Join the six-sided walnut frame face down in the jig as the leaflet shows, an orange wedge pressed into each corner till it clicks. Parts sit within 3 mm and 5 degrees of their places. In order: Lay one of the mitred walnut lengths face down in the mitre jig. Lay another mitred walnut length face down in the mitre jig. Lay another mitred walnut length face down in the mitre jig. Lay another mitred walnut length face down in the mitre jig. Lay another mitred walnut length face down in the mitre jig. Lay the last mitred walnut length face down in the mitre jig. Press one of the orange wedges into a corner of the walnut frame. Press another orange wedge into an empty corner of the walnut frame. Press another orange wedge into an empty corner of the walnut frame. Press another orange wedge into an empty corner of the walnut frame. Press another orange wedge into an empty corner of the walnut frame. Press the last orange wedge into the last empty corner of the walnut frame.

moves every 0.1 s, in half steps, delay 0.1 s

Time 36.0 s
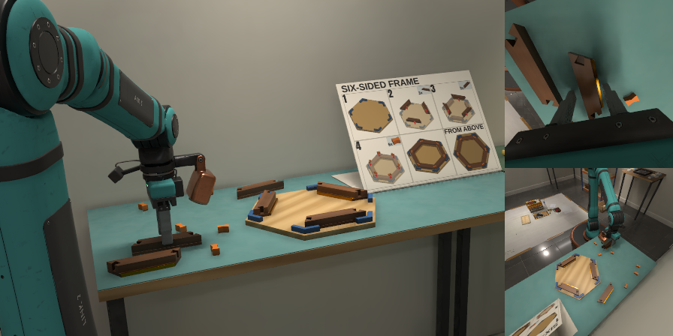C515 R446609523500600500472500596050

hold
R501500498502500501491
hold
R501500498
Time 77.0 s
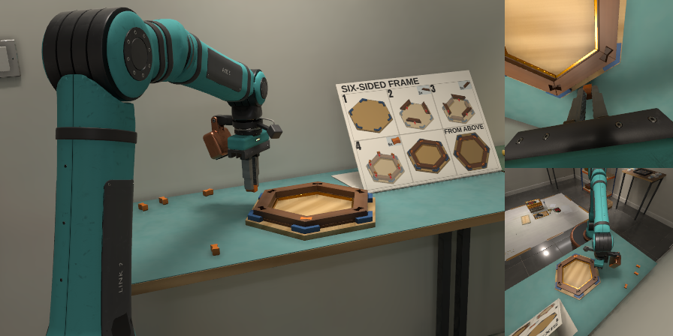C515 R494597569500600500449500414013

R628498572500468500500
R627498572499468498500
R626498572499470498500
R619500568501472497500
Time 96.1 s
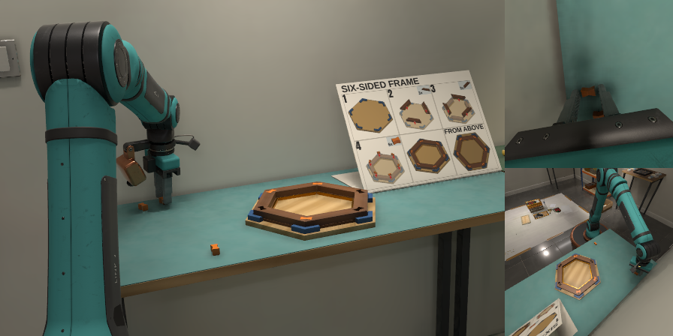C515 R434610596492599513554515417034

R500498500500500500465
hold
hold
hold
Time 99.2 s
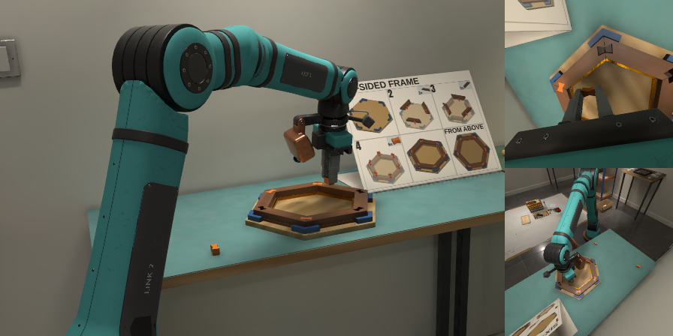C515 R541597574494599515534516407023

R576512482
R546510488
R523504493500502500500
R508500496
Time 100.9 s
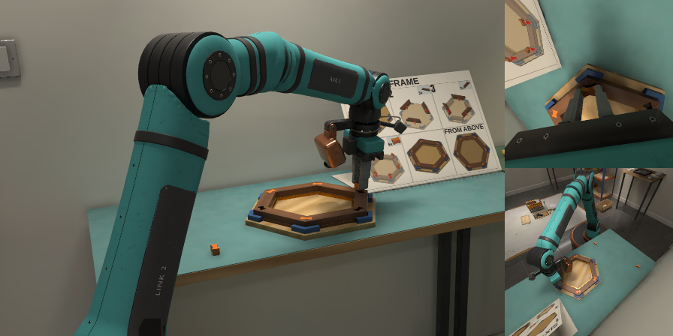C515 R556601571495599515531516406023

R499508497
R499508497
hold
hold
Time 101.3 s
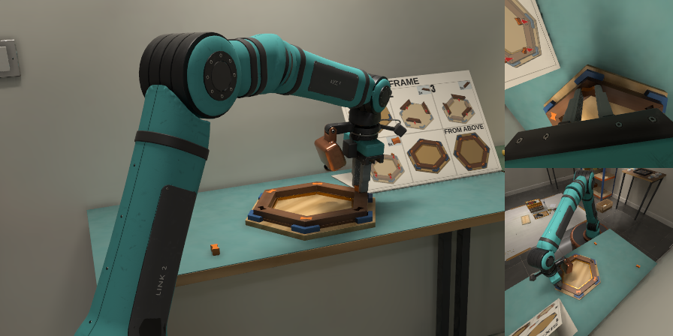C515 R556603571495599515531516406023

hold
hold
R499498497501500498515
R499498497501500498507
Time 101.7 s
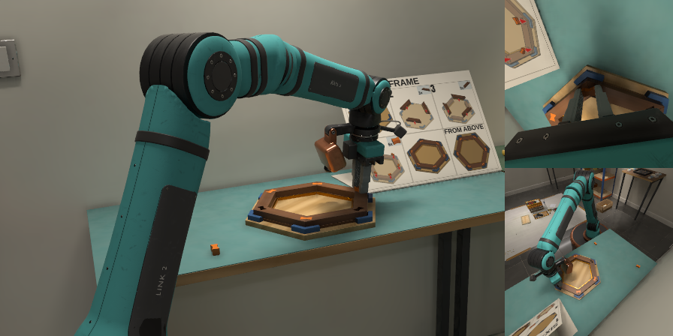C515 R556603571495599515531516406025

R499498497498500499500
R498496499492500498500
R498492499485500495500
R496490499477500493500
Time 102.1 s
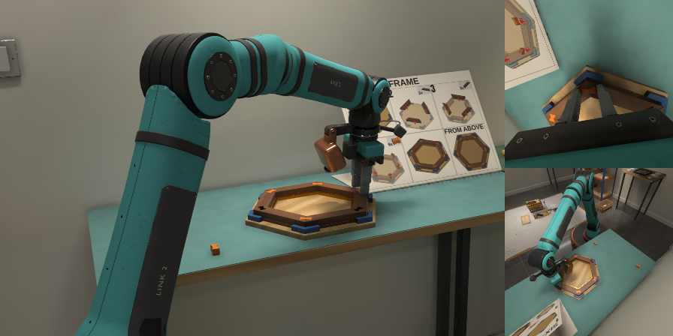C515 R556604571496599513531514406030

R498488499475500492470
R499492497479500493500
R499498497
R499504497
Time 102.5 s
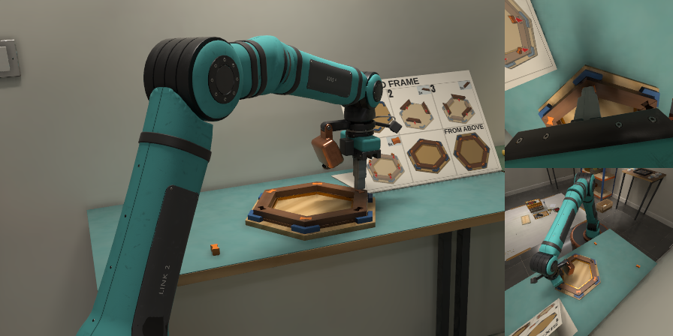C515 R556603571499600502531502405000

R499510497
R499512497
R499514497
hold
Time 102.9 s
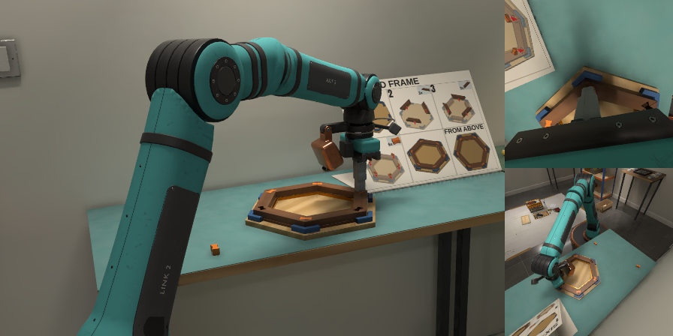C515 R556604571500600500531500405000

hold
hold
R498484499
R494464498500500500540
R475452500500498500540
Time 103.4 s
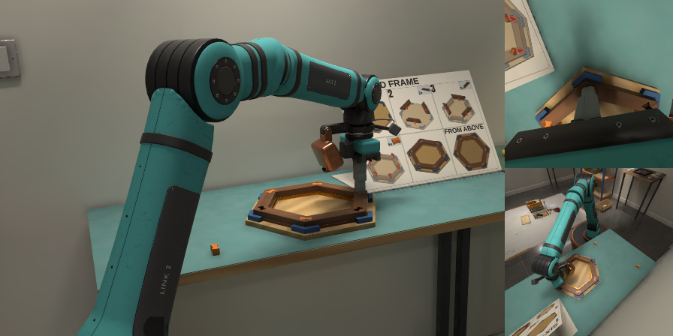C515 R556604571500600500531500405000

R449448502500496500540
R415464508500494500520
R389480511500492500500
R366490513500490500500
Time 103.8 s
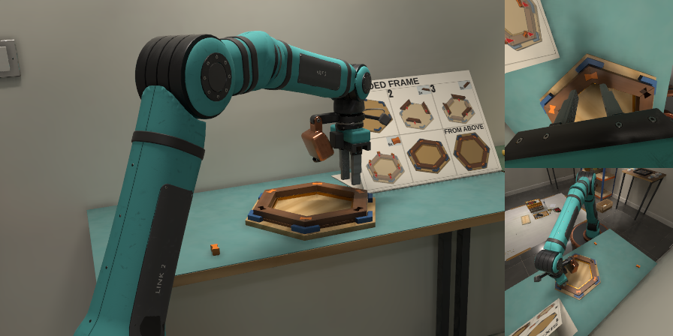C515 R548598572500600500533500406041

R353494514500490500500
R346496513500488500500
R342496514502488501500
R343496515502488501500
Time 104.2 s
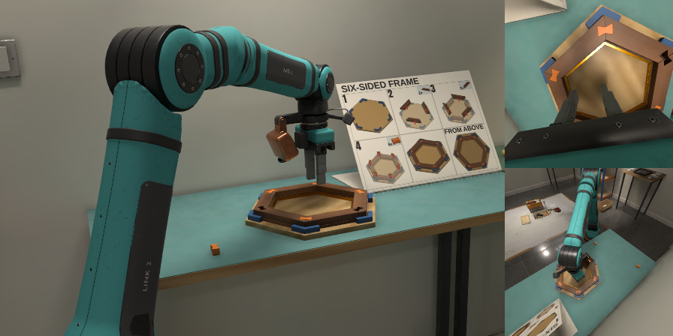C515 R527598574500600500538499408041

R341496516502488501500
R342496516500488500500
R341496516499488502500
R342496516499488502500
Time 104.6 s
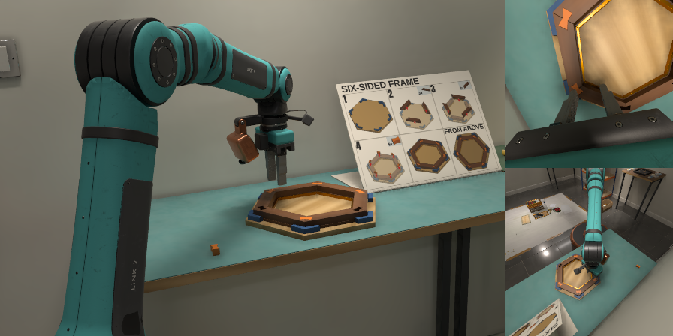C515 R504597577501600500544500410041

R341496515501488503500
R342498515502488501500
R340498515502488501500
R341496515500490500500
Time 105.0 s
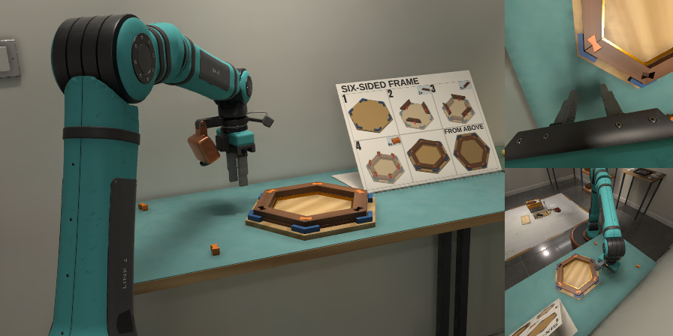C515 R481597579501600500549500413041

R341496515499490502500
R342496516499488502500
R344498515501488503500
R342500514502488501500
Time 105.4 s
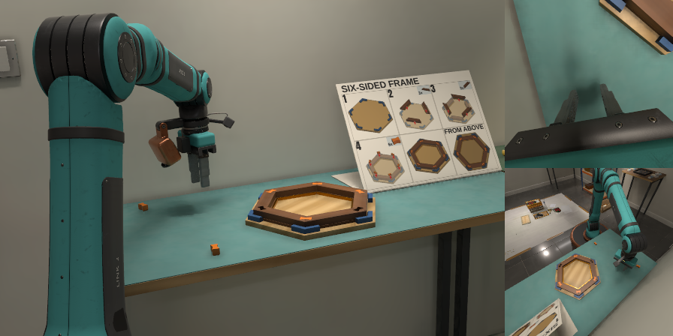C515 R457597582501600500554499416041

R343506514502488501500
R353520514500490500500
R367534513499490502500
R394538510499492502500
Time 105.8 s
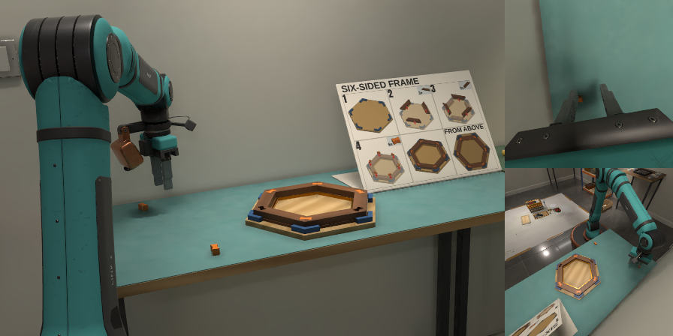C515 R435599584501600500559500419041

R422534508
R452520504502496501500
hold
hold
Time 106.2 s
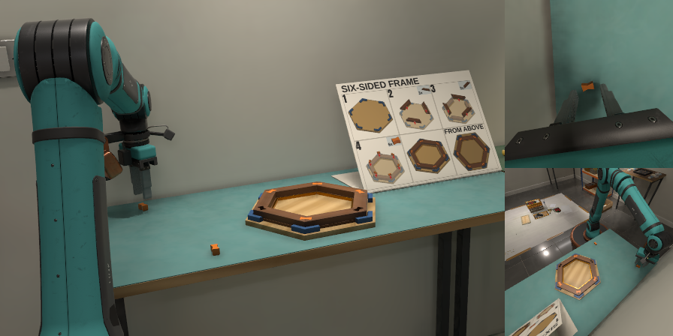C515 R422604586501600500561500421041

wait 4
R501498498
R504498498
hold
hold
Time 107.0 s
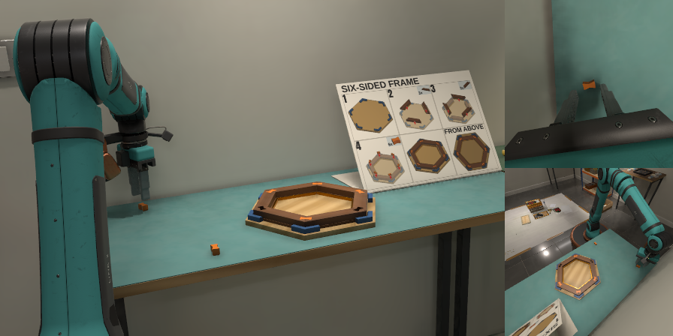C515 R422604586500600500562500421041

hold
hold
R500512500
R500526500
R500536500
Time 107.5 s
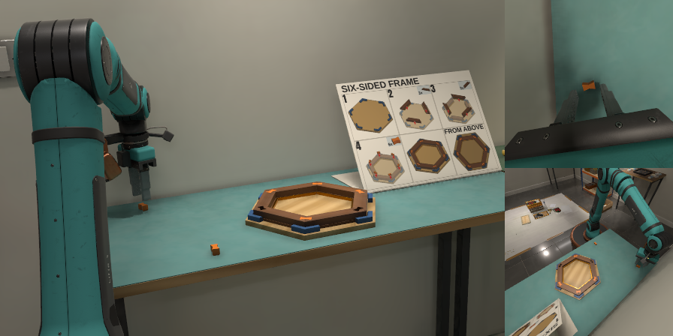C515 R422605586500600500562500421041

R501534498
R501522498
hold
hold
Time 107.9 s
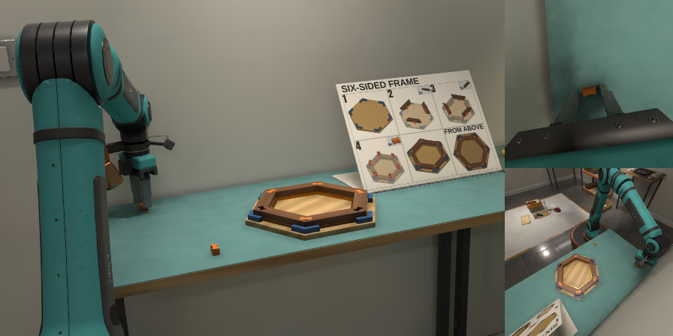C515 R422610586500600500562500421041

R500500497500500500494
hold
hold
hold
R501498498500500500465
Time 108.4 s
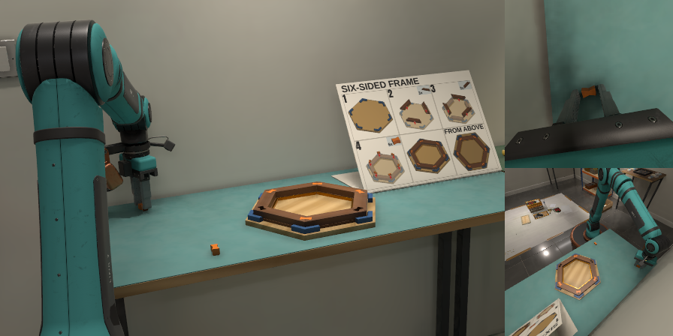C515 R422611586500600500562500421035

hold
hold
hold
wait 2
R498476499
